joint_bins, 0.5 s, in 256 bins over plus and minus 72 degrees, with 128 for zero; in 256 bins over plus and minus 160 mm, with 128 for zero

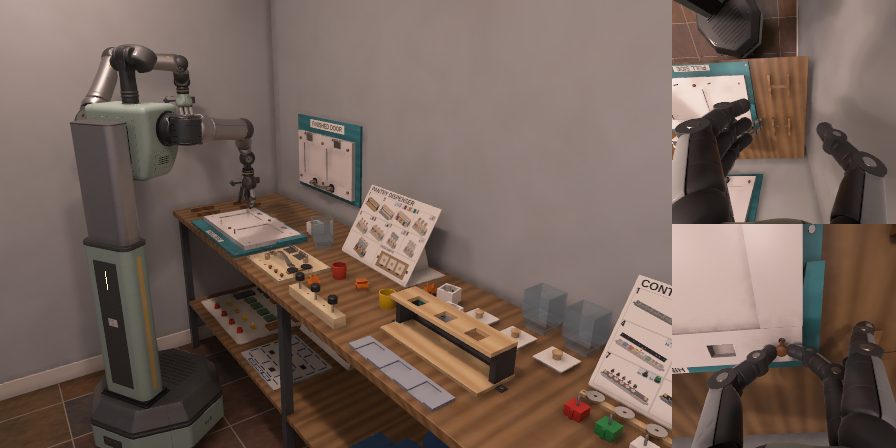R joints 85 6 -114 49 -68 12 78, 651 -104 883, 0 0 -100, 53 85 0, 9, tips 0 -17 144, 23 84 143, 0 10 146, -23 79 145. L joints 140 19 -133 82 -76 49 12, 578 193 1271, -1 0 -100, 63 77 -1, 76, tips 0 48 145, 23 -46 147, 0 -46 146, -23 -46 147. Torso joints 822. Base. Camera -1442 -1523 1619, 86 39 -32, 41 -91 0

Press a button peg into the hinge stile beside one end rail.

127 129 128 128 130 127 128 0 128 128 128 128 128 128 128 128 128 128 128 128 128 128 128 128 128 128 128 155 128 128 128 128 128 128 128 128 128 128 128 128 128 128 128 128
